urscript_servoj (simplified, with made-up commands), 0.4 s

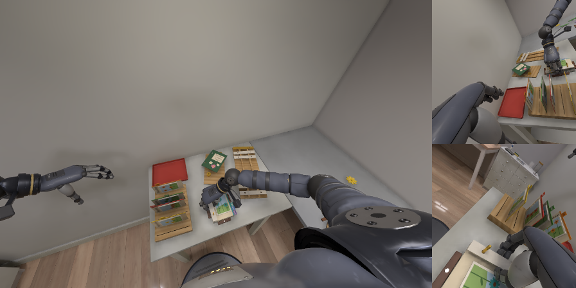R joints 30 39 -70 95 75 -45 -49, 377 -80 40, -4 2 -100, 4 100 2, 20, tips 15 28 124, 24 63 126, 6 64 125, -10 41 59, -21 40 54. L joints 43 75 -54 97 122 -53 -56, 484 314 281, 0 -24 -97, -51 84 -21, 96, tips 15 12 123, 21 -106 124, 4 -106 125, -13 -107 122, -28 -104 102. Torso joints 911. Base. Camera 125 -25 771, 64 -21 -74, -31 -95 0
right: servoj([0.5317, 0.6845, -1.2217, 1.6510, 1.3051, -0.7929, -0.8615])
right: rq_move(202)
right: set_thumb([0.015, 0.028, 0.124])
right: set_index([0.024, 0.063, 0.126])
right: set_middle([0.006, 0.064, 0.125])
right: set_ring([-0.010, 0.041, 0.059])
right: set_little([-0.021, 0.040, 0.054])
left: servoj([0.7542, 1.3049, -0.9419, 1.6909, 2.1351, -0.9214, -0.9856])
left: rq_move(0)
left: set_thumb([0.015, 0.012, 0.123])
left: set_index([0.021, -0.106, 0.124])
left: set_middle([0.004, -0.106, 0.125])
left: set_ring([-0.013, -0.107, 0.122])
left: set_little([-0.028, -0.104, 0.102])
set_torso([0.911])
set_base([0.000, 0.000, 0.0000])

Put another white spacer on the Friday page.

right: servoj([0.5306, 0.6852, -1.2218, 1.6496, 1.3056, -0.7909, -0.8639])
right: rq_move(177)
right: set_thumb([0.015, 0.024, 0.124])
right: set_index([0.024, 0.067, 0.126])
right: set_middle([0.006, 0.068, 0.125])
right: set_ring([-0.010, 0.040, 0.059])
right: set_little([-0.021, 0.039, 0.054])
left: servoj([0.7548, 1.3046, -0.9420, 1.6915, 2.1341, -0.9214, -0.9841])
set_base([0.000, 0.000, 0.0003])
